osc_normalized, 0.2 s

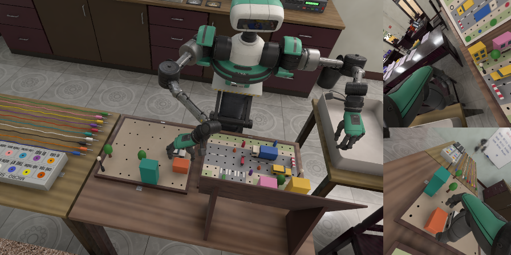R 588 -209 912, 0 0 -100, 1 -100 0, 78, tips 15 1 124, 24 93 125, 6 93 125, -10 40 66, -22 39 60. L 458 418 1024, 0 0 -100, -99 -17 0, 25, tips 15 -27 124, 24 -67 125, 7 -67 125, -10 -40 66, -22 -39 60. Base. Camera 1218 -101 1790, -68 -8 -73, -17 98 5

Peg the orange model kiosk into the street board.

[0.006, 0.008, -0.047, -0.003, -0.008, -0.005, -0.62, 0.000, 0.000, 0.000, 0.000, 0.000, 0.000, 0.000, 0.000, 0.000, 0.000, 0.000, 0.000, 0.000, 0.000, 0.000, 0.000, 0.000, 0.000, 0.000, 0.000, 0.000, 0.46, 0.000, 0.000, 0.000, 0.000, 0.000, 0.000, 0.000, 0.000, 0.000, 0.000, 0.000, 0.000, 0.000, 0.000, 0.000, 0.000, 0.000, 0.000]
